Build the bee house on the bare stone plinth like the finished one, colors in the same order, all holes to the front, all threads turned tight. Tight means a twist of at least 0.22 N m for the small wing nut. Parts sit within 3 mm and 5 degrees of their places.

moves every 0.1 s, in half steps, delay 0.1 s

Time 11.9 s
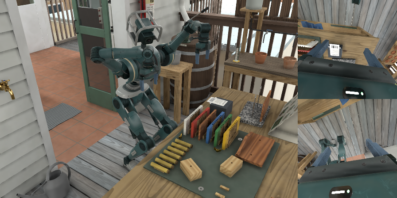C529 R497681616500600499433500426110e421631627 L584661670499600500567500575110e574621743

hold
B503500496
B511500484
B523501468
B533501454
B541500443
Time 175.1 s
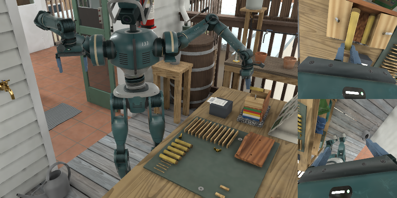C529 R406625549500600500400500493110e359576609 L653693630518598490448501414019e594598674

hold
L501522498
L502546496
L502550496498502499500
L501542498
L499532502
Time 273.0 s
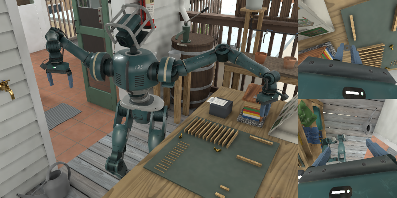C529 R379654570500600500404500529110e357605642 L649695555499600500411499455022e600626609

L541478598
L537478598e492500544
L536480600e493504543
L534480601e492504540
L529478601e492504536
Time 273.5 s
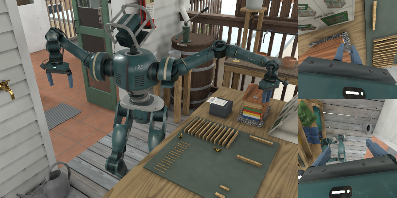C529 R379654570500600500404500529110e357605642 L660689582499600499411499454022e598625622

L527478602
L525480601500498500500
L521480604
L519480604
L517480600503498499500
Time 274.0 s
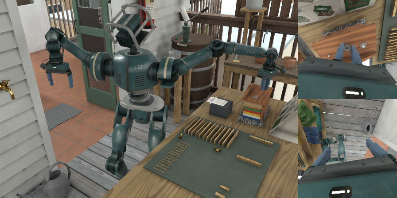C529 R379654570500600500404500529110e357605642 L668683610499600499412499453022e596627630

L513484592
L509500571
L506516544
L502516520
hold
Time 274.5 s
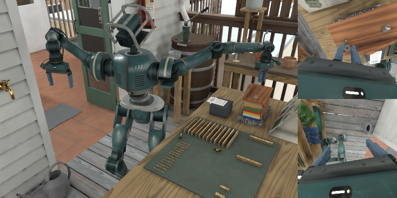C529 R379654570500600500404500529110e357605642 L671682631500600500412499452022e596631634

hold
hold
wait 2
L501504498
L503508497
L504510495
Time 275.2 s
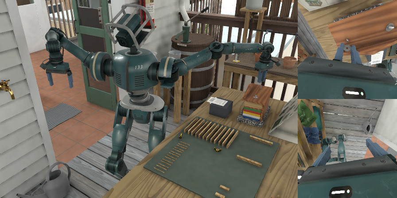C529 R379654570499600500404500529110e357605642 L671683631500600500412500452022e596631634

L504510495
L504510495
L504510495
L502510494
L502510494
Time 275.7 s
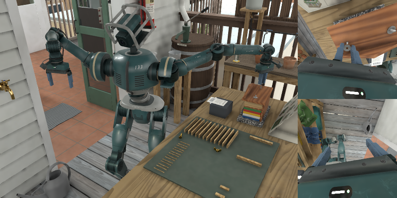C529 R379654570499600500404500529110e357605642 L672685630500600500412500452022e597633632

L503510497
L503512499
L501512498
L501510498
L500510500
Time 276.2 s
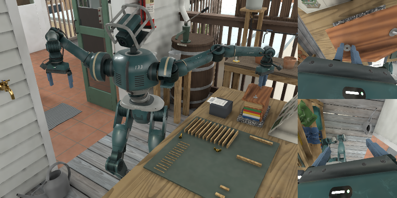C529 R379654570499600500404500529110e357605642 L672688629500600500412500452022e598634632

L500510500
L500510500
L500510500
L500510500
L500510500
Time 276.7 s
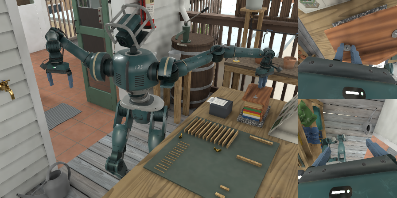C529 R379654570499600500404500529110e357605642 L673691629500600500412500452022e598636633

L500510500
hold
hold
hold
hold
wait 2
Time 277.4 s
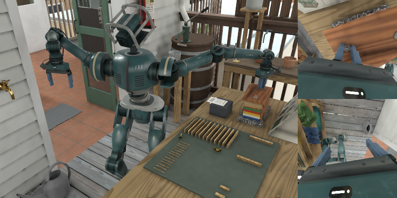C529 R379654570499600500404500529110e357605642 L673693629500600500412500452022e598636633

hold
L500498500500500500512
hold
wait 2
L500494500
L500476500
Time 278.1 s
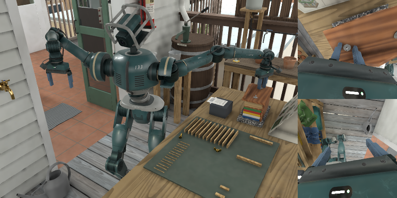C529 R379654570499600500404500529110e357605642 L673693629500600500412500452034e598636633

L500460500
L498458499
L500466500
L499480502
L500494500
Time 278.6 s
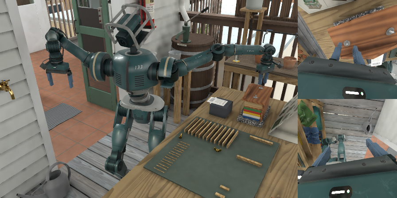C529 R379654570499600500404500529110e357605642 L672684629500600500412500452034e598633631

hold
hold
hold
hold
B494499502
B481498506
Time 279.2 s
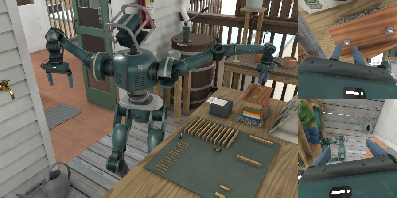C529 R379654570499600500404500529110e357605642 L672683630500600500412500452034e598633631

B465497511
B453495515
B449494516
B453495514
B464497511
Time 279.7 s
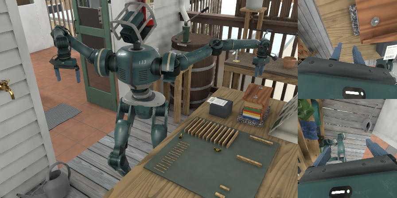C529 R386654587499600500403500524110e360605656 L676683660500600500414500448034e601633654

B481498506
hold
hold
hold
hold
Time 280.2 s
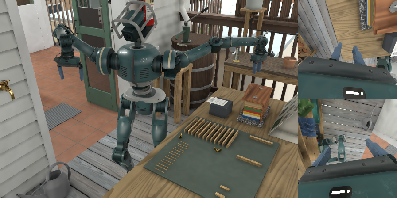C529 R388655592500600500403500523110e361605663 L677683670500600500415500447034e602633667

hold
hold
hold
hold
L499500471500492500516
L500498439500482500500
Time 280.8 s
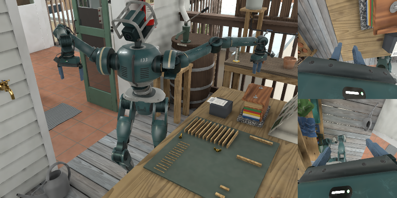C529 R388654592500600500403500523110e361605663 L677683670500600500415500447034e602633667

L498496412500474500500
L496498396500468500500
L491500392500466500500
L487500391500466500500
L485502392500464500500
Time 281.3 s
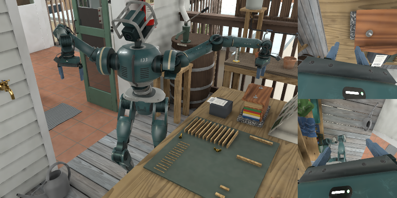C529 R388654592499600500403500523110e361605663 L676683647500600500430500428050e602627661

L482504393500464500500
L479504394498464499500
L475506394498464499500
L470508396499462502500
L467510397499462502500
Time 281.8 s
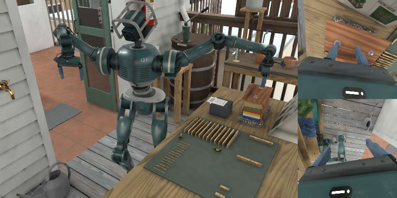C529 R388654592499600500403500523110e361605663 L670684618500600500458500409050e603622650

L463512398500462500500
L459514401500462500500
L455514405498462499500e502498464
L452516406498462499500
L448516411500462500500
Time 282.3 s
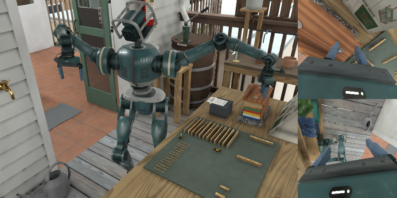C529 R388654592499600500403500523110e361605663 L660687591500600500492500400050e603619638

L442520411500462500500
L440522414498462499500
L437522417499462502500
L433524418499462502500
L431526421500462500500
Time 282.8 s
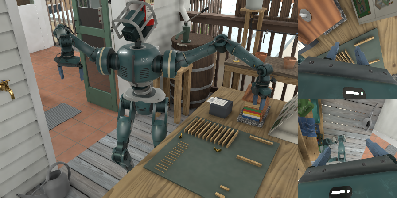C529 R388654592499600500403500523110e361605663 L644693567500600500527500404050e602619626

L427528426500462500500
L424528429498462499500
L422528433498464499500
L421528434499464502500
L418530437499464502500
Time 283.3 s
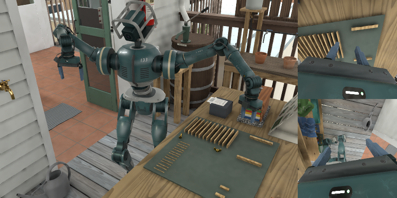C529 R388654592499600500403499523110e361605663 L624700547501600500558500419050e599619613

L414532440498464499500
L413534444498466499500
L414534447499466502500
L414534451499468502500
L415532454500470500500
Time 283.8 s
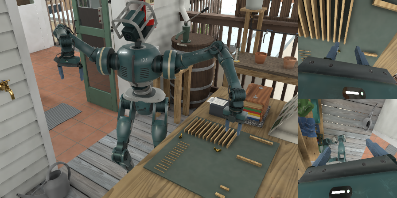C529 R388654592499600500403500523110e361605663 L601709531500600500581500441050e591619597

L429526464500476500500
L446520473499482502500
L472510488499490502500
L493502497
hold
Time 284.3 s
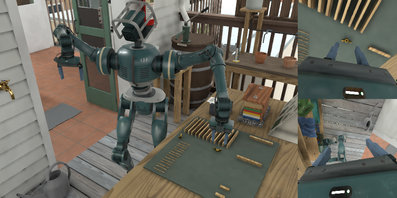C529 R388654592499600500403500523110e361605663 L584716523500600501591500459050e581619585

hold
hold
L500500500
L500510500498500499500
L498530499
L497544501
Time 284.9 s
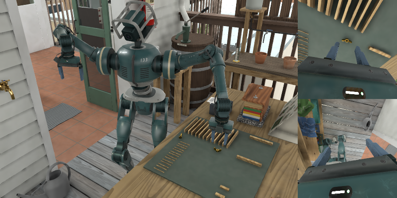C529 R388654592500600500403500523110e361605663 L584717523500600500591500459050e581619585

L497546501
L500542500
L500538500
L500528500
hold
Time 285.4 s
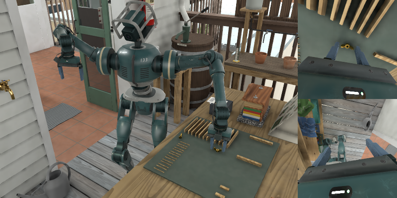C529 R388654592499600500403500523110e361605663 L584729523500600500591500459050e580625581

hold
L500498500498500499460
L500500500500500500460
L500500500500500500460
L500500500500500500460
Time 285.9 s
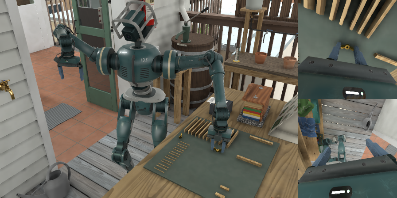C529 R388654592500600500403500523110e361605663 L584729523500600499591499459040e580626581

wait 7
L501500498
hold
hold
hold
L500476500
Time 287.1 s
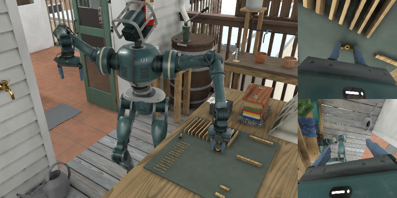C529 R388654592499600500403500523110e361605663 L584729523500600499591499459039e580626581

L502450505500502500500e510472524
L519434523500506500500e523462544
L539436547500512500500e535460560
L558442563501516498500e544464577
L567454574503518499500e545472584
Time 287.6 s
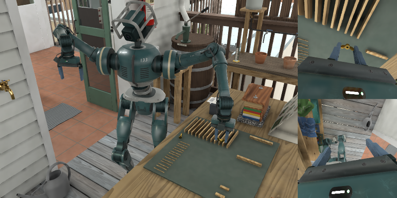C529 R388654592500600500403500523110e361605663 L590715529500600499588499453039e585618590

L569458579502518501500
L569458579502518501500
L570458581503520499500
L569458579501520498500
L569458579501520498500
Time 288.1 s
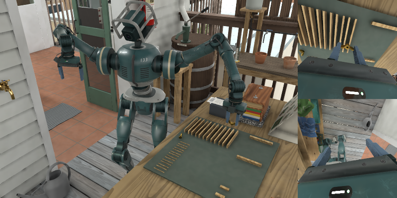C529 R388654592500600500403500523110e361605663 L608704550500600499579499438039e595612613

L571456580503518499500
L571456580503518499500
L572456578501520498500
L572456578500520500500
L571456580502518501500
